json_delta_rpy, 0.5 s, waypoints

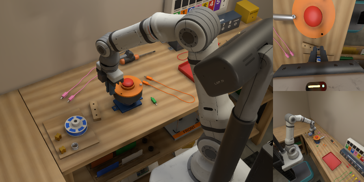R 491 165 991, 1 0 -100, -99 -13 -1, 10. Base. Camera -334 593 1920, 59 -39 -71, -53 -84 2

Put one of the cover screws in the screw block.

{"arm": {"position": {"x": 13.7, "y": 61.0, "z": -74.1}, "rotation": {"roll": 0.5, "pitch": 0.2, "yaw": -44.7}, "grip": 0.00}, "base": {"forward": 0.1, "left": -0.1, "turn_left": 0.0}}
